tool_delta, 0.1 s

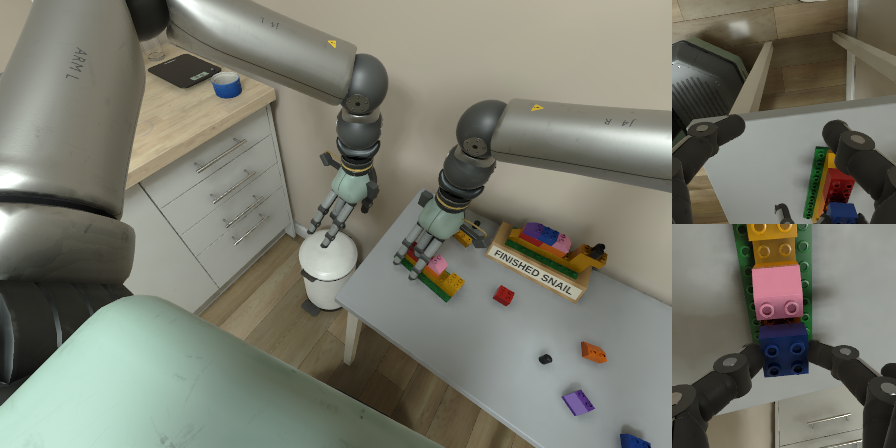R 206 543 347, -3 100 -3, -75 -4 -66, 24, tips 0 -21 144, 23 81 144, 0 21 146, -23 77 145. L 39 508 410, 1 100 0, 76 0 65, 53, tips 0 36 145, 23 -102 129, 0 -34 146, -23 -103 129. Base. Camera 625, 0 80 60, 100 0 0

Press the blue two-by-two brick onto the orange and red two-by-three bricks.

R502500502500500500485t500530485i500500500m500454471r500500500 L500500500500500500501t500501500i500501501m500499500r500500500 B500500500
